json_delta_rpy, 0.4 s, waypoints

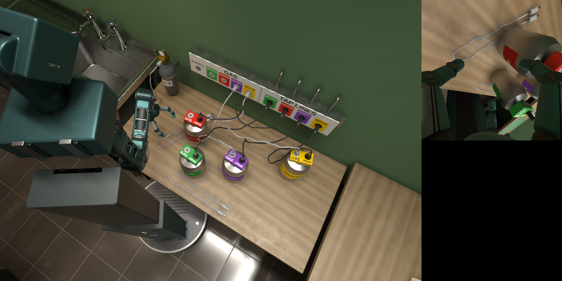R 332 -76 187, -14 -39 -91, -40 -82 41, 114, tips 0 -65 152, 57 33 152, -56 32 152. Base. Camera -261 -323 1293, 41 1 -91, -3 -100 -2

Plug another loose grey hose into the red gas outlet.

{"arm": {"position": {"x": 18.7, "y": -36.3, "z": 61.0}, "rotation": {"roll": 9.6, "pitch": -7.6, "yaw": -33.2}, "grip": 0.76, "thumb": {"thumb_x": 0.0, "thumb_y": 0.6, "thumb_z": 0.0}, "index": {"index_x": -0.3, "index_y": -0.6, "index_z": 0.0}, "middle": {"middle_x": 0.5, "middle_y": 0.1, "middle_z": 0.0}}, "base": {"forward": -0.1, "left": 0.0, "turn_left": 0.0}}
